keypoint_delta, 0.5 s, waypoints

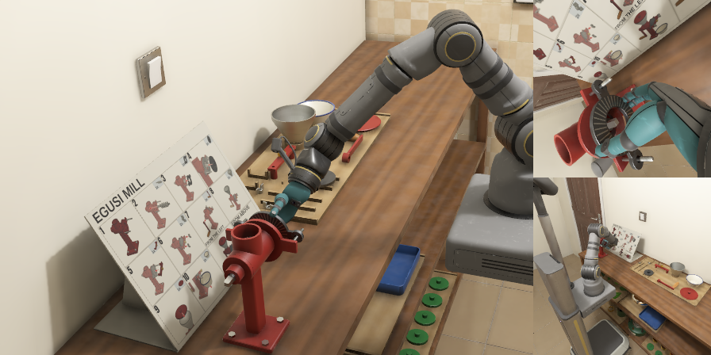R -54 733 1161, -38 2 -92, -34 93 16, 72, tips 13 -3 104, 18 81 105, 3 82 105. Base. Camera 909, -4 47 88, 100 8 0

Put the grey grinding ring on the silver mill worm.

R494499486495514502505487497t501522501i499483501m500493500 B500500500
